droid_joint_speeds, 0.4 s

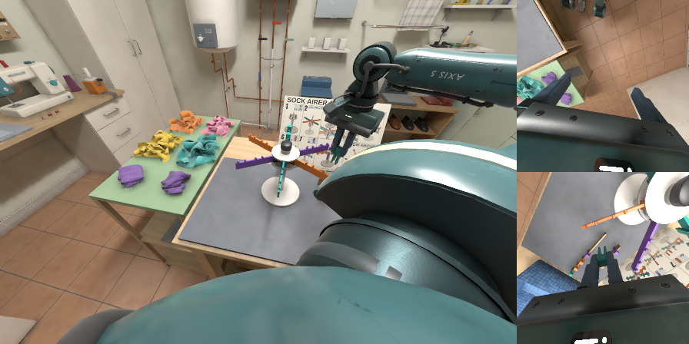R joints 63 120 -57 125 -74 90 -81, 227 -478 258, 0 0 -100, 100 0 0, 15. L joints -26 142 59 87 -43 107 -138, 387 228 506, 0 0 -100, 0 100 0, 110. Torso joints 442. Base. Head -42 44. Camera 90 -55 544, 54 -48 -69, -67 -74 0

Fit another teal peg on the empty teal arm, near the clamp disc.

[-0.06, -1.02, 0.65, 0.17, -0.02, 0.59, 0.12, 1.00, 0.00, 0.00, 0.00, 0.00, 0.00, 0.00, 0.00, 0.00, -0.001, 0.000, 0.000, 0.000, 0.00, 0.00]
